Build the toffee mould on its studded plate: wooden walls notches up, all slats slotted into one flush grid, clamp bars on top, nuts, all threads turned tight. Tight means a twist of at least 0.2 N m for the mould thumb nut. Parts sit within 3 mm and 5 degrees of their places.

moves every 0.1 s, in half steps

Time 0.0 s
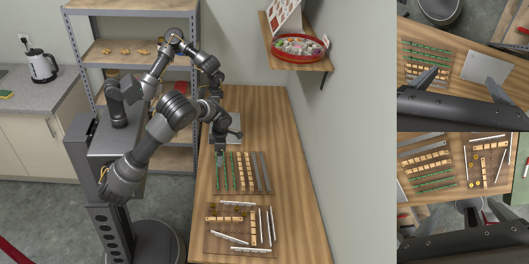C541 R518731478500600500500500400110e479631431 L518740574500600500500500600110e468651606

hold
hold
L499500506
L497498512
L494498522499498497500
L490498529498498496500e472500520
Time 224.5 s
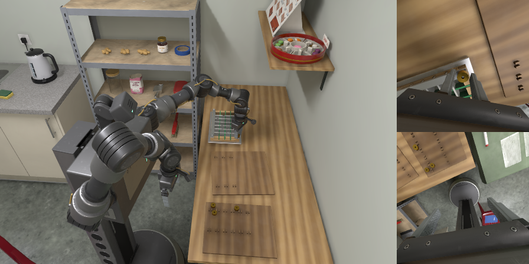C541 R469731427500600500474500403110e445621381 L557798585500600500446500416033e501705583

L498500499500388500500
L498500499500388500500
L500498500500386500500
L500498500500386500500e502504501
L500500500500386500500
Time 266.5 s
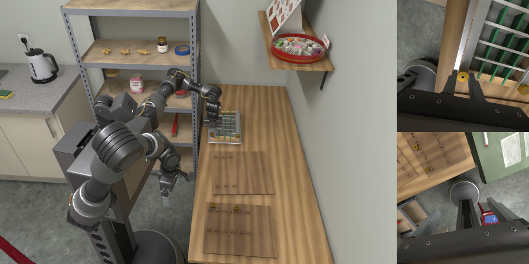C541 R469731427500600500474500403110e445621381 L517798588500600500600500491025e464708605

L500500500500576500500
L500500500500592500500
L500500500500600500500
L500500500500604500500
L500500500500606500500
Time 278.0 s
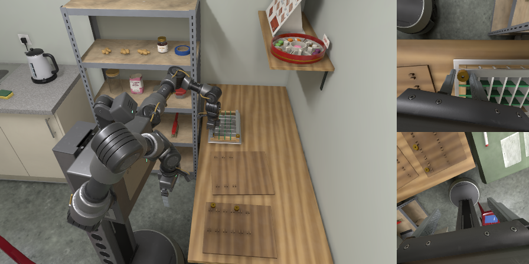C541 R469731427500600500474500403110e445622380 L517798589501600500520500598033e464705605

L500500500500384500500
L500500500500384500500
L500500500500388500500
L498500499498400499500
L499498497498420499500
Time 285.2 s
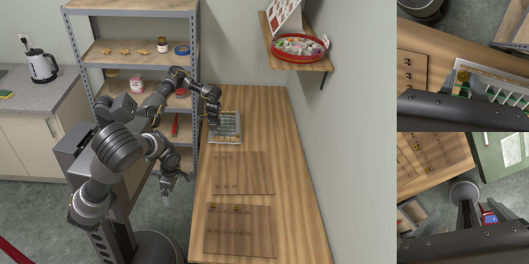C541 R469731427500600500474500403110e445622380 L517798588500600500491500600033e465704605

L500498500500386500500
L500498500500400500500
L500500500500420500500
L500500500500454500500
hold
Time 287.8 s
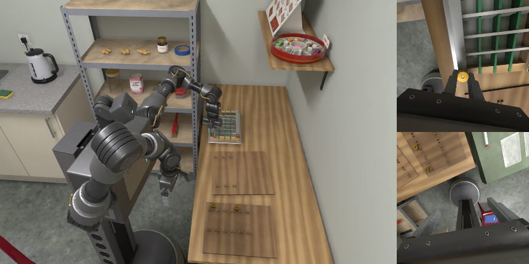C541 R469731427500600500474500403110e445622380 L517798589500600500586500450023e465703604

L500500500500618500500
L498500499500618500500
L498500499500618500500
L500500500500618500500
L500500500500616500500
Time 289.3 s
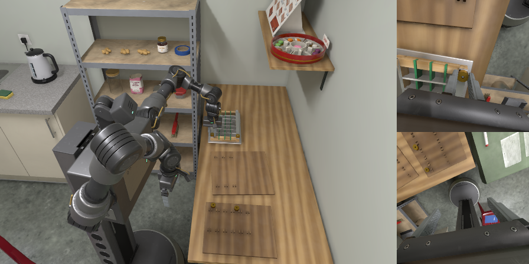C541 R469731427500600500474500403110e444622380 L517799588500600500401500516023e465703604

hold
hold
L500500500500478500510
L500500500500452500500
L500500500500422500500
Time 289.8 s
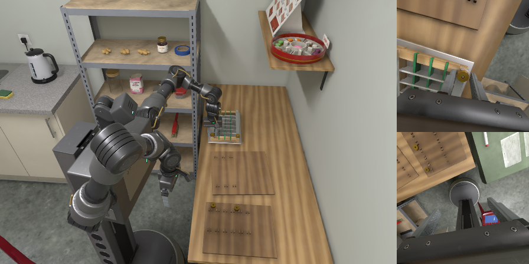C541 R469731427500600500474500403110e444622380 L517799589500600500400500500033e465703604

L498500499500400500500
L498498499500388500500
L500498500500386500500
L501500498500384500500
L501500498500386500500
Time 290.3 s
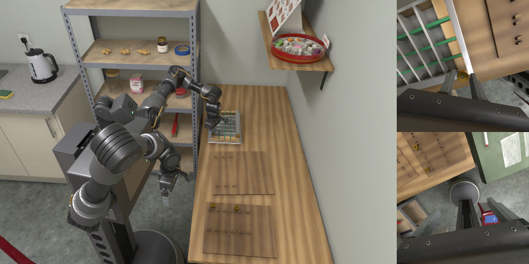C541 R469731427500600500474500403110e444622380 L517799588500600500450500413033e465703604

L500500500500384500500
L500498500500386500500
L500500500500386500500
L500500500500384500500
L500500500500384500500
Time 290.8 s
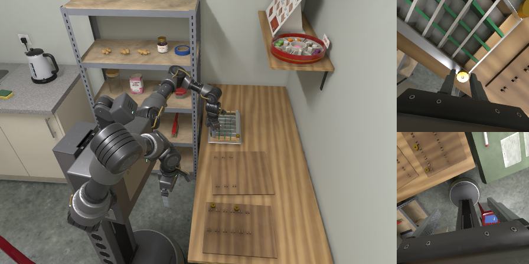C541 R469731427500600500474500403110e444622380 L517799589500600500537500407033e465703604

L498498499500384500500
L498500499500384500500
L500500500500384500500
L500500500500384500500
L500500500500384500500
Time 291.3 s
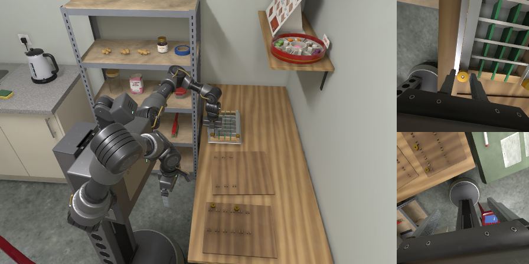C541 R469731427500600500474500403110e444622380 L517799588500600500600500494033e465703605

L500500500500386500500
L500498500500384500500
L500498500499384502500
L498500499499384502500
L500500500500384500500
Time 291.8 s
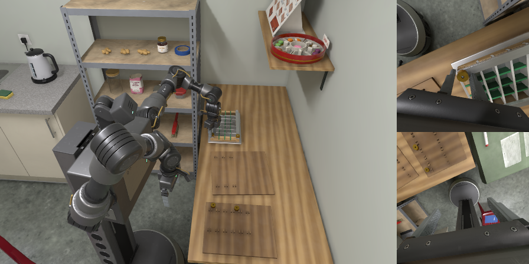C541 R469731427500600500474500403110e444622380 L517798589500600500566500575033e465704604

L500500500500386500500
L500498500500386500500
L499500497500386500500
L499500497500386500500
L500500500500388500500
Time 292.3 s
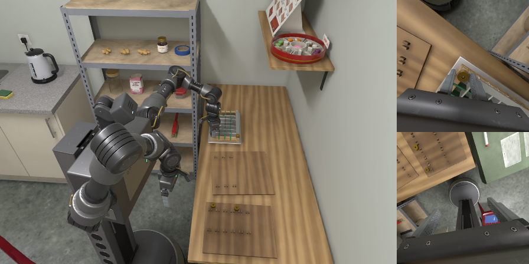C541 R469731427500600500474500403110e444622380 L517799588500600500462500592033e465704604

L500498500500400500500
L500500500500420500500
L500500500500452500500
L500500500
hold
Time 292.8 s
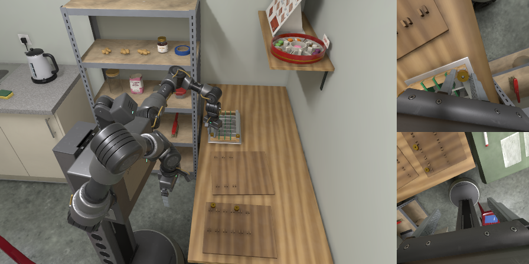C541 R469731427500600500474500403110e444622380 L517799589500600500423500564033e465704604

hold
L500498500500516500467
L500498500500534500500
L500500500500558500500
L498500499500578500500
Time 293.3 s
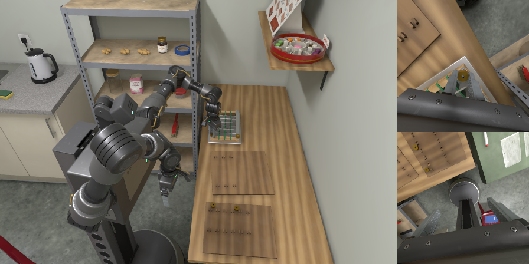C541 R469731427500600500474500403110e444622380 L517798589500600500445500584023e465704604

L498500499500596500500
L498500499500606500500
L498500499500610500500
L500500500500610500500
L500500500500612500500
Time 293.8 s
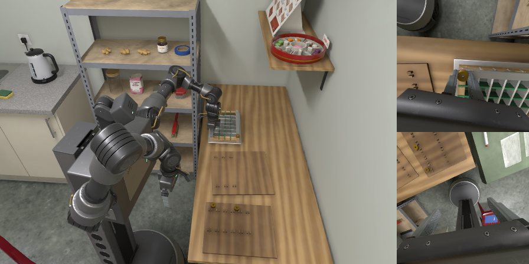C541 R469731427500600500474500403110e444622380 L517798588500600500534500594023e465703604

L500500500500610500500
L500500500500610500500
L500500500500610500500
L500500500500610500500
L500500500500612500500
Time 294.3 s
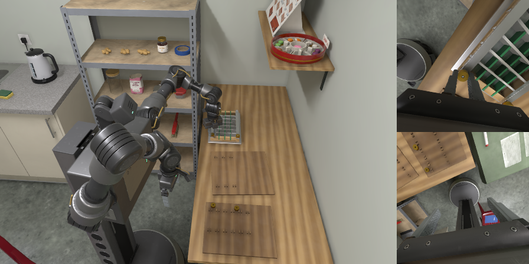C541 R469731427500600500474500403110e444622380 L517798588500600500597500525023e465703604

L500500500500610500500
L500500500500610500500
L500500500500610500500
L500500500500610500500
L500500500500612500500
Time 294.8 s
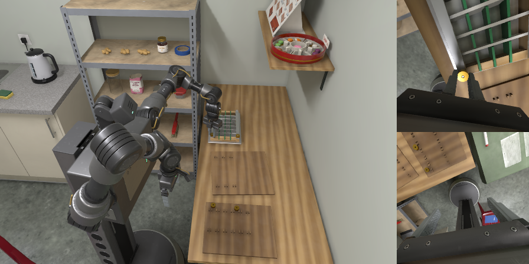C541 R469731427500600500474500403110e444622380 L517799588500600500575500434023e465703604

L500500500500610500500e498506503
L500500500500610500500
L500500500500610500500
L500500500500612500500
L500500500500610500500
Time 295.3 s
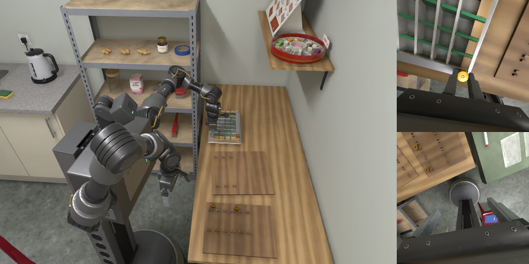C541 R469731427500600500474500403110e444622380 L517799589500600500487500401023e465703604

L501500498500610500500
L501500498500608500500
L501500498500596500500
L501500498500576500500
L501500498500544500500
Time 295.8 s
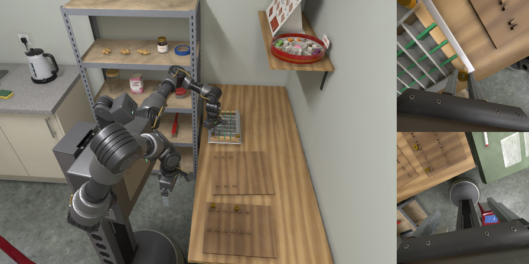C541 R469731427500600500474500403110e444622380 L517799589500600500420500440023e465703604

L501500498500518500500
hold
hold
L501500498500482500510
L501500498500460500500
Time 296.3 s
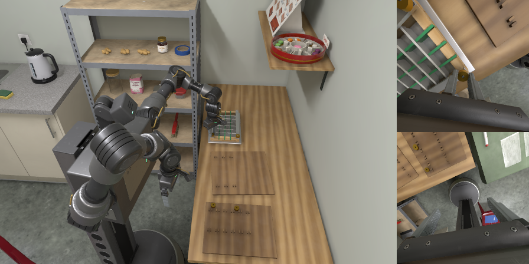C541 R469731427500600500474500403110e444622380 L517799589500600500422500437027e465703604

L501500498500434500500
L500500500500416500500
L497500501500408500500
L497500501500406500500
L500500500500406500500
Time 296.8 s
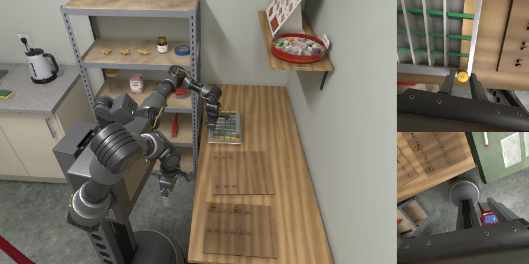C541 R469731427500600500474500403110e444622380 L517799588500600500478500403033e465703604

L501500498500408500500
L501500498500418500500
L500500500500434500500
L500498500500462500500
L498498499500486500500
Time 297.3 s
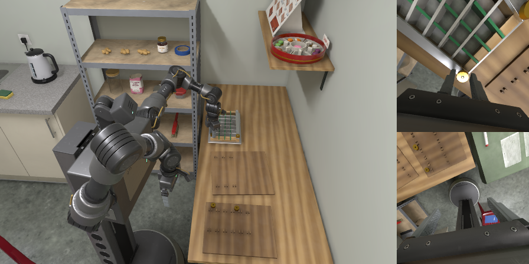C541 R469731427500600500474500403110e444622380 L517799588500600500540500408033e465704604

hold
L500500500
L500500500500502500467
L500500500500512500500
L500500500500524500500
L500500500500542500500
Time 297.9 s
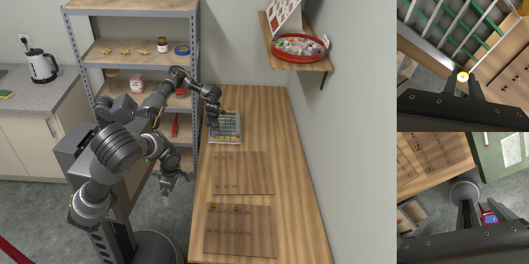C541 R469731427500600500474500403110e444622380 L517799589500600500533500406025e465703604

L500500500500556500500
L500500500500558500500
L500500500500554500500
L500500500500544500500
L500500500500534500500
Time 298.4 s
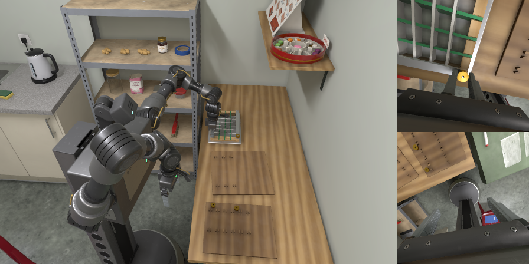C541 R469731427500600500474500403110e444622380 L517799589500600500488500401025e465703604

L500500500500522500500
L500500500500496500500
hold
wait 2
L500500500500500500500
hold
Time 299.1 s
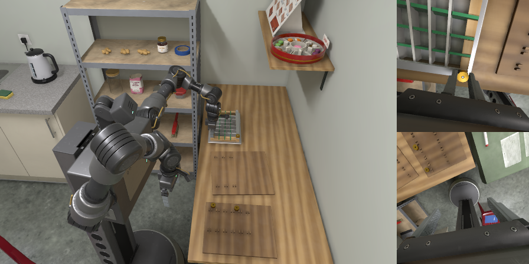C541 R469731427500600500474500403110e444622380 L517799589500600500485500401025e465703604

L500500500500512500500
L500500500500524500500
L500500500500532500500
L500500500500532500500
L500500500500522500500
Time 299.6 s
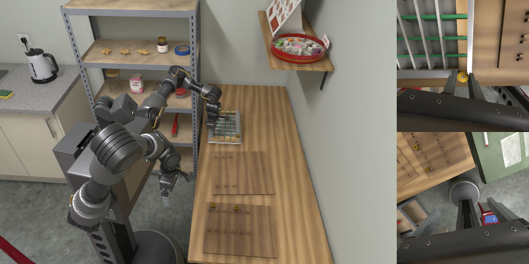C541 R469731427500600500474500403110e444622380 L517799588500600500465500406025e465703604

hold
hold
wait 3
L497500501
hold
hold
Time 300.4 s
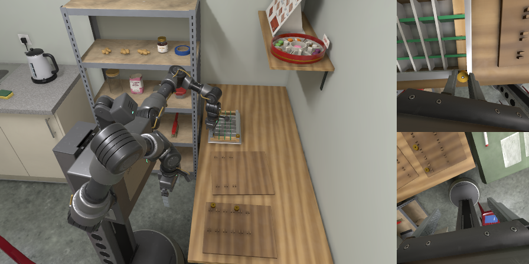C541 R469731427500600500474500403110e444622380 L517799588500600500463500407025e465703604

L497500501500508500500
L499500502500518500500
L499500502500524500500
L500500500500522500500
L500500500500514500500
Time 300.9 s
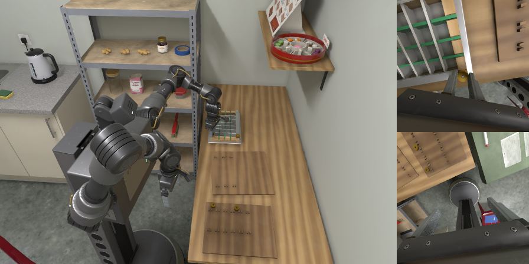C541 R469731427500600500474500403110e444622380 L517799589500600500450500414024e465703604

hold
hold
L500500500500510500500
L500500500500520500500
L500500500501524498500
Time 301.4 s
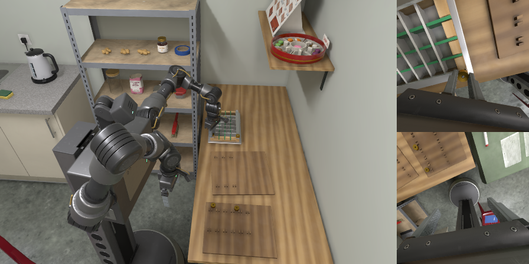C541 R469731427500600500474500403110e444622380 L517799589500600500441500419024e465703604

L500500500503522499500
L500500500502514501500
hold
hold
L500500500500514500500
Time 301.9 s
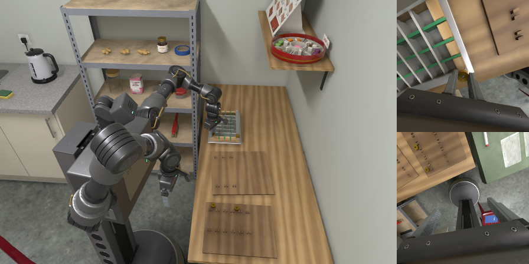C541 R469731427500600500474500403110e444622380 L517799589500600501435500424023e465703604

L500500500500524500500
L500500500500530500500
L500500500500528500500
L500500500500522500500
L500500500500516500500
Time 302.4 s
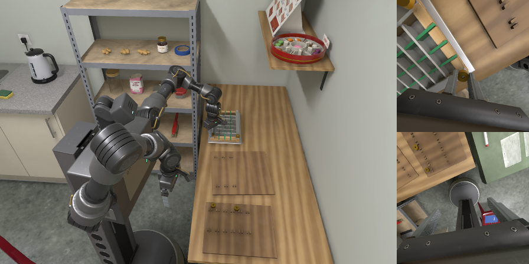C541 R469731427500600500474500403110e444622380 L517799589500600500421500439023e465703604

L500500500500514500500
L500500500500500500500
hold
hold
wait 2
L500500500500512500500
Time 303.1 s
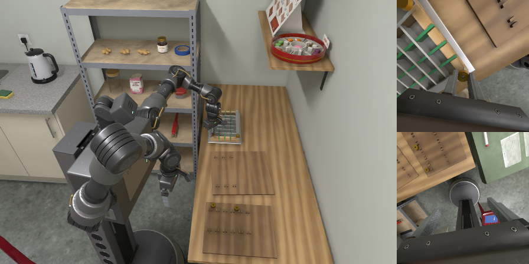C541 R469731427500600500474500403110e444622380 L517799589500600500420500440023e465703604

L500500500500526500500
L500500500500536500500
L500500500500536500500
L500500500500524500500
hold
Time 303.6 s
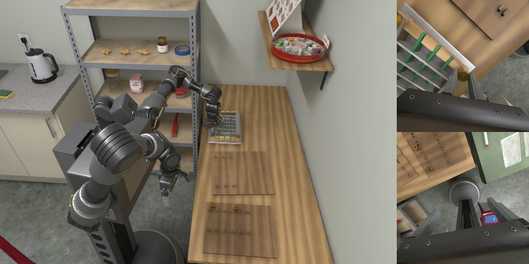C541 R469731427500600500474500403110e444622380 L517799589500600500409500459025e465703604

hold
L501500498500502500511
hold
hold
hold
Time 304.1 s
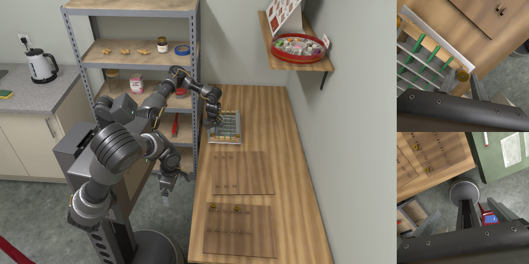C541 R469731427500600500474500403110e444622380 L517799589500600500408500460035e465703604

L500496500
L498482499
L498464499
L500444500
L500432500
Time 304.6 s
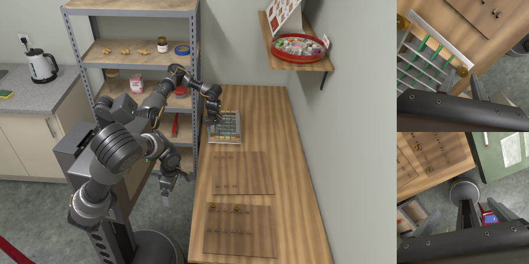C541 R469731427500600500474500403110e444622380 L517792589500600500408500460035e464700605

L500430500e488458500
L497438501e493452496
L497452501e497454493
L500464500e496464495
L501476498e498476496
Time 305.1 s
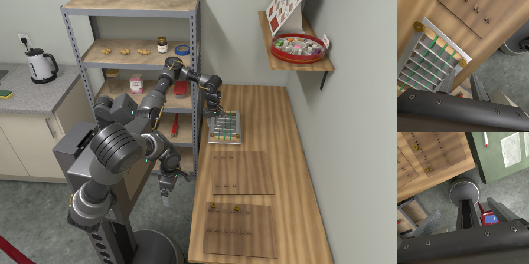C541 R469732427500600500474500403110e444622380 L517778589500600501408500460035e462689604

L501486498e500480496
L500494500
hold
hold
hold
hold
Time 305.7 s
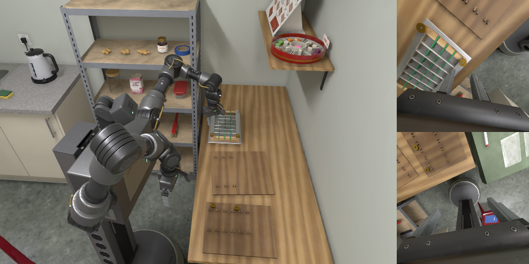C541 R469731427500600500474500403110e444622380 L517776589500600500408500460035e462686603

L499502495497500501500
L499504490496498500500
L499508483494494499500e498514503
L499512474491492499500e500522504
L500516465488492500500e499528506
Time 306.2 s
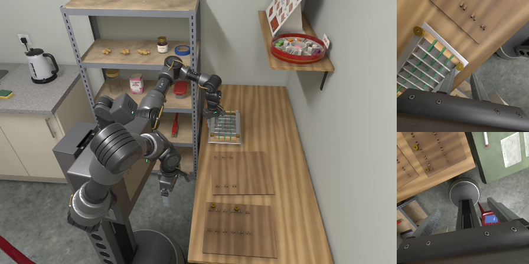C541 R469731427500600500474500403110e444622380 L517778584500600495410498457035e462689604

L498520457487492502500e501530505
L498520448486490501500e501536505
L501520436483488501500e504540505
L505520426480488502500e511542502
L506518420479488504500e516546500
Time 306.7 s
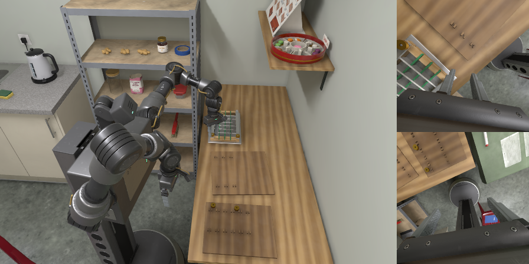C541 R469731427500600500474500403110e444622380 L518784569500598480414490449035e463698605

L506514408476490505500e519548500
L509510398476490505500
L509504391478492506500
Re500500500 L509496384477494507500e540544484
L507488379477496507500e549538480
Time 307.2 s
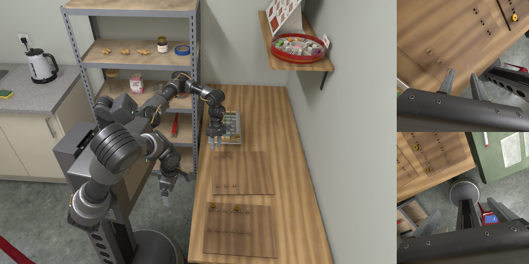C541 R469731427500600500474500403110e444622380 L520785542497592461419475447035e470711602

L507480379480498509500e553530473
L503474378482500510500e561524469
L499466381485502510500e563512465
L493460386489504510500e566504460
L489454393495506509500e566494456
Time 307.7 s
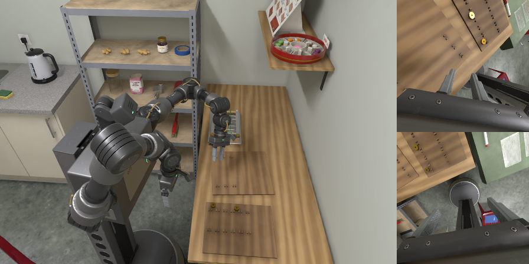C541 R469731427500600500474500403110e444622380 L521778515490586451421463451035e486715594

L485452400498508508500e572484450
L482452413502508508500e566468448
L478452424505506508500e563458449
L475452436509506505500e554444448
L473454447512504503500e549434450
